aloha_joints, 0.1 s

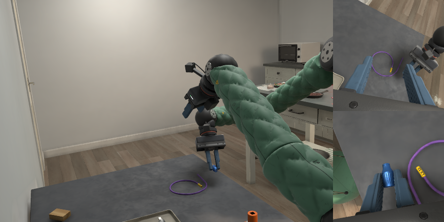R joints 16 57 -28 123 -94 74 -48, 581 -247 70, 1 62 -79, 100 -1 0, 18. L joints 65 31 -59 122 67 -68 -156, 674 -95 334, 29 -69 -66, -87 -48 12, 50. Torso joints 725. Base. Camera 830 898 572, -7 -97 -23, -99 9 -8
[1.133, 0.549, -1.031, 2.136, 1.171, -1.191, -2.722, 0.46, 0.283, 0.992, -0.480, 2.150, -1.636, 1.292, -0.844, 0.16, 0.725, 0.000, 0.000, 0.000]

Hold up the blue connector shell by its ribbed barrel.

[1.108, 0.496, -1.088, 2.099, 1.174, -1.174, -2.835, 0.46, 0.306, 1.014, -0.473, 2.077, -1.540, 1.352, -1.010, 0.00, 0.726, 0.000, 0.000, 0.000]
